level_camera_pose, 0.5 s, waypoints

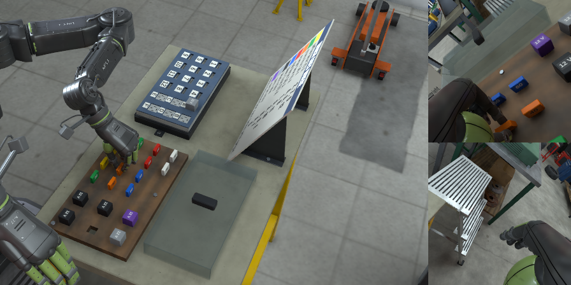R -226 856 493, 0 100 0, 90 0 -45, 96, tips 15 -12 123, 21 106 124, 4 106 125, -13 107 122, -28 104 102. L -158 1115 929, -1 100 1, -93 -1 38, 0, tips 15 -34 124, 16 -54 126, 7 -44 74, -10 -40 65, -22 -39 59. Camera 1138, 5 73 68, 100 -7 0
R444714373500600500590500455096t500500500i500500500m500500500r500500500l500500500 L461779482499600501407499538000t500500500i500500500m500500500r500500500l500500500

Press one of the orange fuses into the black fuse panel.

L461770483500600501407499538000t501489497i502512496m500500494r500500496l501499496
